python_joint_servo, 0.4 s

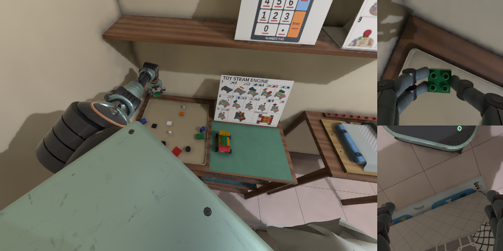R joints -29 11 64 16 -36 -23, 101 -329 594, 0 -1 -100, 97 26 0, 126, tips 0 -75 146, 12 74 147, -12 74 147. L joints 26 47 43 34 -67 117, 476 714 911, 15 23 -96, 85 -53 0, 25, tips 0 21 144, 12 -22 146, -12 -22 146. Torso joints 840. Base. Head 44 56. Camera 99 55 1590, 41 39 -83, 69 -72 0
right.servo_j([-0.506, 0.191, 1.117, 0.282, -0.621, -0.397])
right.gripper.move(0.126)
right.move_thumb(0.000, -0.075, 0.146)
right.move_index(0.012, 0.074, 0.147)
right.move_middle(-0.012, 0.074, 0.147)
left.servo_j([0.460, 0.820, 0.747, 0.597, -1.170, 2.042])
left.gripper.move(0.025)
left.move_thumb(0.000, 0.021, 0.144)
left.move_index(0.012, -0.022, 0.146)
left.move_middle(-0.012, -0.022, 0.146)
torso.move(0.840)
base.move(0.000, 0.000, 0.000)
head.move(0.766, 0.975)

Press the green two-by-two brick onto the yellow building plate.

right.servo_j([-0.510, 0.191, 1.120, 0.282, -0.619, -0.397])
left.servo_j([0.452, 0.823, 0.756, 0.602, -1.172, 2.046])
left.gripper.move(0.011)
left.move_thumb(0.000, -0.004, 0.133)
left.move_index(0.012, -0.001, 0.138)
left.move_middle(-0.012, -0.002, 0.138)
base.move(0.022, -0.031, -0.167)
head.move(0.764, 0.975)
